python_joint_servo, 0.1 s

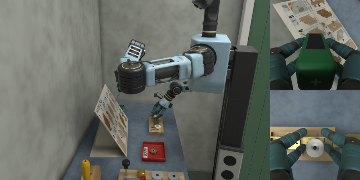R joints -38 26 -10 127 8 -51 99, 333 -208 71, 53 15 -84, 27 -96 0, 24, tips 18 -22 130, 19 18 130, -19 25 131, -19 -26 131. L joints 80 46 -76 127 -113 78 -122, 452 59 360, 41 -29 -86, -81 31 -49, 35, tips 18 26 130, 19 -25 130, -19 -24 130, -19 24 130. Torso joints 842. Base. Camera 47 1083 706, 30 -89 -33, -95 -32 1
right.servo_j([-0.672, 0.445, -0.173, 2.216, 0.144, -0.883, 1.731])
right.gripper.move(0.024)
right.move_thumb(0.018, -0.022, 0.130)
right.move_index(0.019, 0.018, 0.130)
right.move_middle(-0.019, 0.025, 0.131)
right.move_ring(-0.019, -0.026, 0.131)
left.servo_j([1.396, 0.798, -1.321, 2.213, -1.969, 1.366, -2.137])
left.gripper.move(0.035)
left.move_thumb(0.018, 0.026, 0.130)
left.move_index(0.019, -0.025, 0.130)
left.move_middle(-0.019, -0.024, 0.130)
left.move_ring(-0.019, 0.024, 0.130)
torso.move(0.842)
base.move(0.000, 0.000, 0.000)

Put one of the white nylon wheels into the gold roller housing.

right.servo_j([-0.670, 0.441, -0.177, 2.212, 0.133, -0.886, 1.732])
right.move_thumb(0.018, -0.023, 0.130)
right.move_index(0.019, 0.019, 0.129)
right.move_middle(-0.019, 0.018, 0.129)
right.move_ring(-0.019, -0.018, 0.129)
left.servo_j([1.397, 0.799, -1.320, 2.215, -1.967, 1.367, -2.137])
left.gripper.move(0.020)
left.move_thumb(0.017, 0.002, 0.122)
left.move_index(0.024, 0.012, 0.110)
left.move_middle(-0.014, 0.010, 0.114)
left.move_ring(-0.014, -0.012, 0.111)
